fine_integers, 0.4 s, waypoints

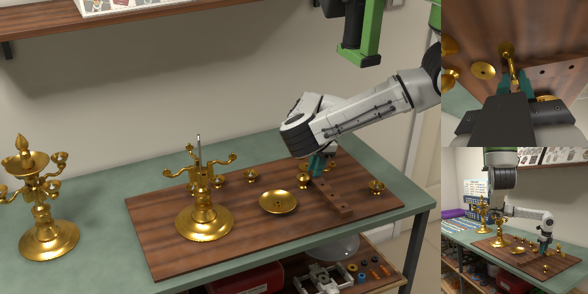R 708 98 54, 0 21 -98, -100 1 1, 23. Base. Camera -475 847 1035, 79 -28 -54, -36 -93 -4
70798,9829,5415,-21029,21199,2296,2308,0,0,0

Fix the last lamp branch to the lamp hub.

70813,9824,5416,-21031,21196,2305,8,0,-1,0
